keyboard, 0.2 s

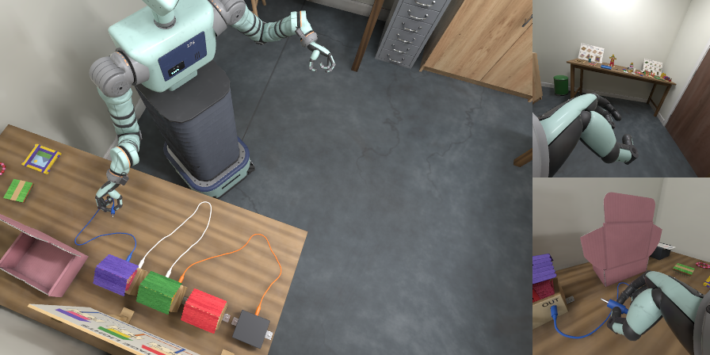R -517 1095 332, 16 73 -66, -98 2 -21, 3, tips 15 26 91, 16 44 92, 5 38 52. L 208 1008 843, -6 53 -85, -100 0 7, 17, tips 14 -19 90, 14 -60 92, 5 -37 63. Base. Camera 1210, 0 92 38, 100 0 0

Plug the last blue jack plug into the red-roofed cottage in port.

R> d1 x3 B 32 22 -1.0
